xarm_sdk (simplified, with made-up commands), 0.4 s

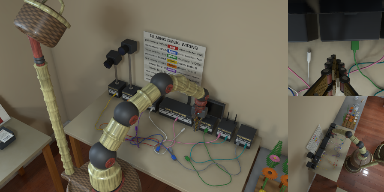R 707 -212 934, -1 0 -100, 2 -100 0, 0. Base. Camera -595 -626 2271, 66 41 -63, 52 -85 -1
arm.set_servo_cartesian([706.5, -212.0, 933.7, -179.8, 0.5, 1.0])
arm.set_gripper_position(0)
base.move(0.0, 0.0, 0.0)

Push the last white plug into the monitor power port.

arm.set_servo_cartesian([704.8, -189.4, 961.4, -179.9, 0.3, -0.5])
arm.set_gripper_position(155)
